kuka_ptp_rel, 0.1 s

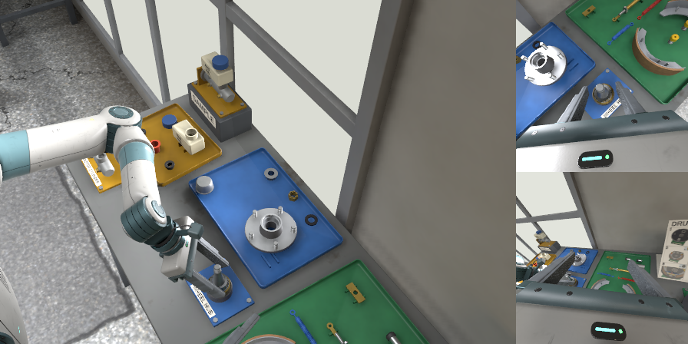R joints 24 52 33 140 -94 94 37, 485 -371 351, 79 44 -43, 30 -89 -35, 128. L joints 68 18 -82 127 -137 91 67, 522 -64 69, 45 -30 -84, -56 -83 0, 66. Torso joints 696. Camera 301 -598 1130, 33 55 -77, 87 -50 1

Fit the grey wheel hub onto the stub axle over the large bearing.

L: PTP_REL {A1 1.04, A2 -0.71, A3 0.98, A4 0.30, A5 1.15, A6 1.83, A7 1.16}
